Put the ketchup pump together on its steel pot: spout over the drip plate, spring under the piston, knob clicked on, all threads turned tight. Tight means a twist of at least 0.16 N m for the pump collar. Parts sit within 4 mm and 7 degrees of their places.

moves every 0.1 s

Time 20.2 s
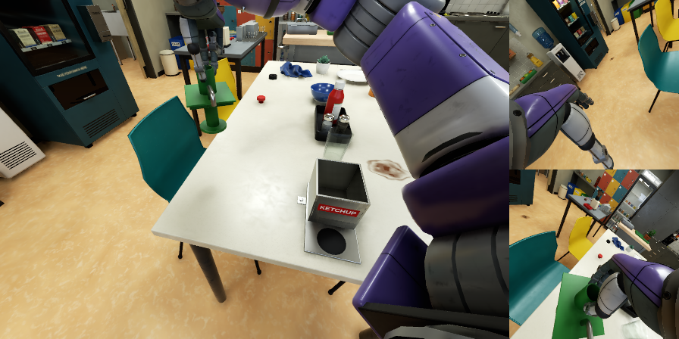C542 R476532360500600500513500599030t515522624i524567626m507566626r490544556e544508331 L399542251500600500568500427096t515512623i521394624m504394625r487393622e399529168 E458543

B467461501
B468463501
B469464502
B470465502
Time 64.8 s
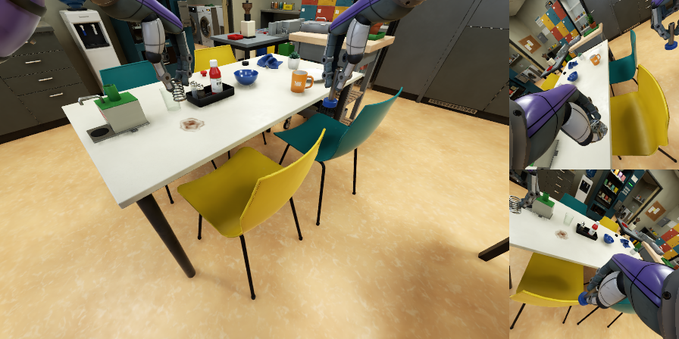C542 R540532344500600500465500594004t515538625i523558626m506555625r490542559e605505276 L465532343500600500467500406018t515471624i524439626m506437625r490457556e409524284 E500543

B473531499
B475529500
B478526500
B481522500
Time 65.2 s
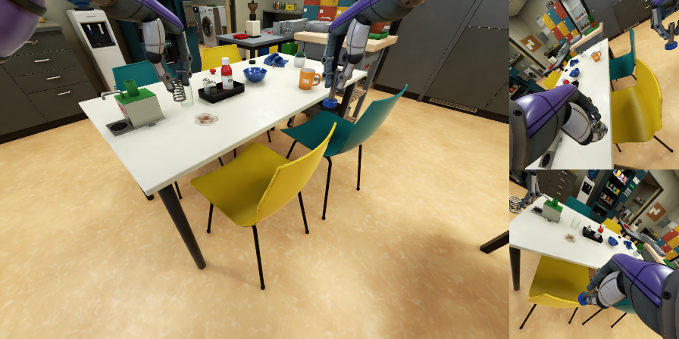C542 R540532344500600500465500594004t515538625i523558626m506555625r490542559e605505275 L465532343500600500467500406018t516471625i524438626m506437625r490457556e408524283 E500543

B483520500
B486516500
B489513499
B492510499
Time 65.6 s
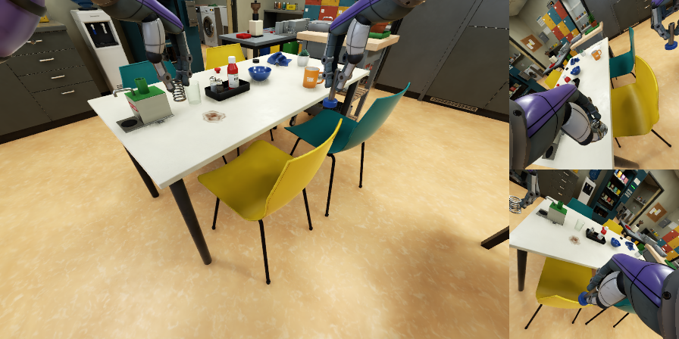C542 R540532344500600500465500594004t515538625i523558626m506555625r490542559e604505275 L465532343500600500467500406018t516471625i524438626m506437625r490457556e408525283 E500543

B495507500
hold
B500501500
B502503500
